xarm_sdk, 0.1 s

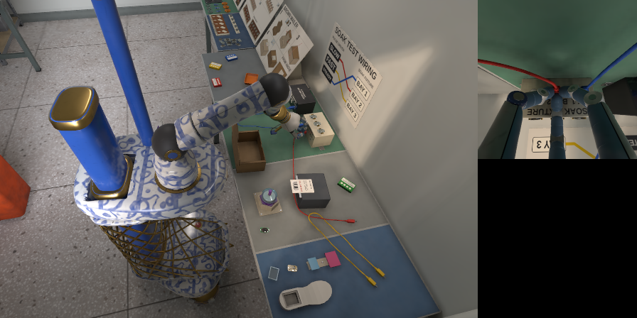R 587 315 845, 69 14 -71, 20 91 36, 3, tips 0 -14 146, 11 5 145, -2 0 140. Base. Camera 208 -567 1808, 6 60 -80, 100 -5 4
arm.set_servo_cartesian([587.1, 314.5, 845.3, 153.0, 36.8, 150.8])
arm.set_gripper_position(16)
arm.move_thumb(0.0, -14.1, 145.5)
arm.move_index(11.3, 4.6, 145.4)
arm.move_middle(-1.8, 0.2, 140.1)
base.move(0.0, 0.0, 0.0)

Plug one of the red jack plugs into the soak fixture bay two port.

arm.set_servo_cartesian([594.7, 315.0, 844.0, 152.8, 37.0, 150.6])
arm.set_gripper_position(0)
arm.move_thumb(1.5, 3.0, 135.9)
arm.move_index(-6.8, -11.7, 131.0)
arm.move_middle(1.7, -2.3, 138.1)
base.move(0.2, 0.0, 0.0)
